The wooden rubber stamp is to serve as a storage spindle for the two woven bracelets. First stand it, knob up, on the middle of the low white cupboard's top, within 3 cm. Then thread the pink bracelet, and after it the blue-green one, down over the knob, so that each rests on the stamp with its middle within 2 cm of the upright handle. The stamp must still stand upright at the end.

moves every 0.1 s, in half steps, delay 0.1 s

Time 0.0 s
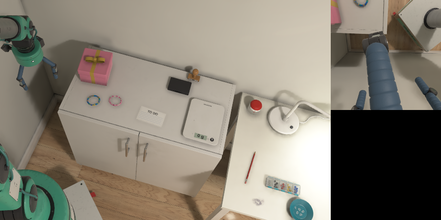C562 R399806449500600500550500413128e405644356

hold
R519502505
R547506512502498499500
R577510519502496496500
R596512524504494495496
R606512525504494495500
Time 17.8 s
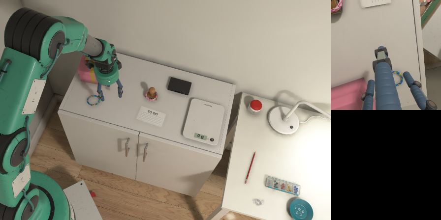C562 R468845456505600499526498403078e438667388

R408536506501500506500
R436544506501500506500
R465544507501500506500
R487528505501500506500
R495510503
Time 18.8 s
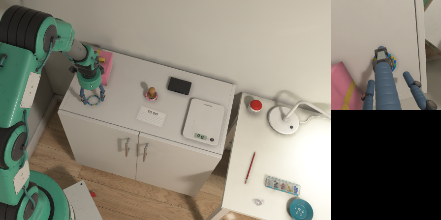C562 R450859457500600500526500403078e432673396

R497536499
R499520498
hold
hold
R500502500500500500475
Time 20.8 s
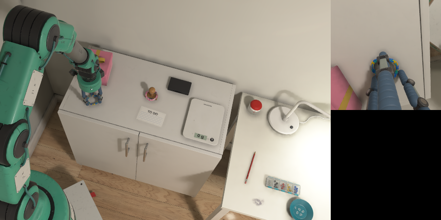C562 R449861457500600500526500403053e432675397

R555422509
R571434509499500498500
R588450510498500497500
R592462510
R599474513498500497500
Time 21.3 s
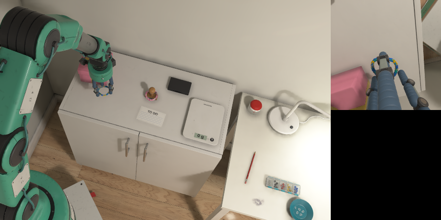C562 R465842459501600500526500403053e436666387

R600482512
R599488510498500497500
R600492512500500496500
R602498514500500496500
R600500512500500496500
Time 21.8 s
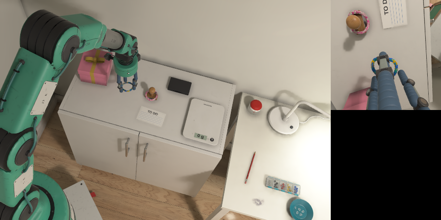C562 R492837463503600499525498403053e448669388

R595502511500500496500
R585502510500500496500
R565508508500500496500
R548512506500500496500
R525508503
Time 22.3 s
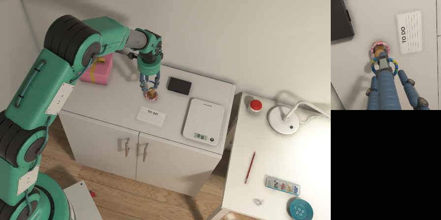C562 R516838466505600498525497403053e460676391

hold
hold
hold
hold
hold
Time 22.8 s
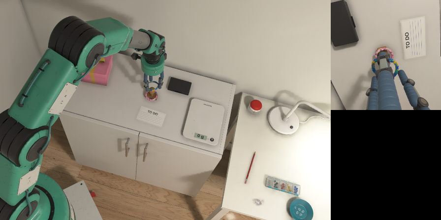C562 R519839467506600498525497403053e462677392

R500522500
R499548498
R499564498
R499564498
R500560500
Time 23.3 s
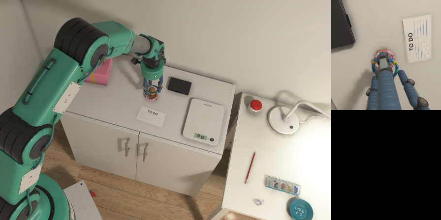C562 R519850466506600498525496403053e464682395

R500550500
R500530500
R500514500502500499525
Re506496510
hold
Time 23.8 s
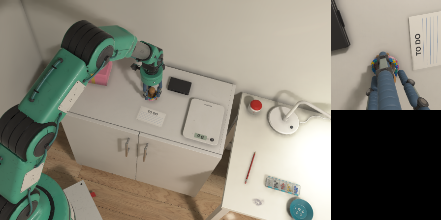C562 R519859466507600498525497403053e466689399

hold
hold
hold
hold
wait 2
R500470500
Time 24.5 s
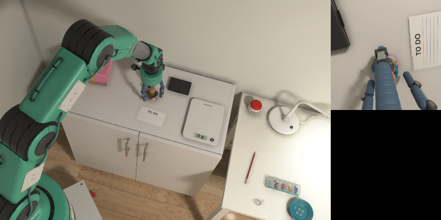C562 R519859466507600499525497403078e467688399

R500438500
R500410500501500502500
R498402501500500504500
R491400505500500507500
R484410508500500507500
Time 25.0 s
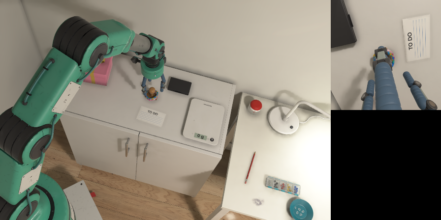C562 R519842467506600499525498403078e463678393

R473436514500500507500
R468462517501500506500
R479484512
R495496503499500503500
hold
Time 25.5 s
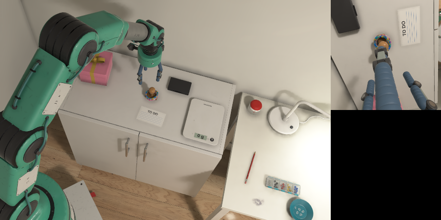C562 R513827470501600500525500403078e458671388

R500500500
hold
hold
hold
hold
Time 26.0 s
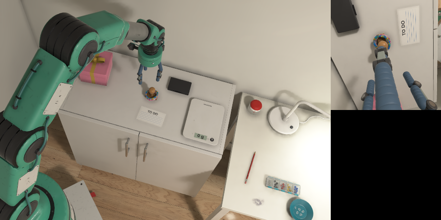C562 R513827470500600500525500403078e458671388

hold
hold
hold
hold
hold
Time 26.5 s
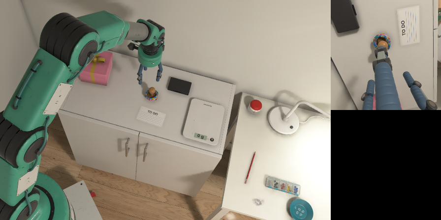C562 R513827470500600500525500403078e458671388

done
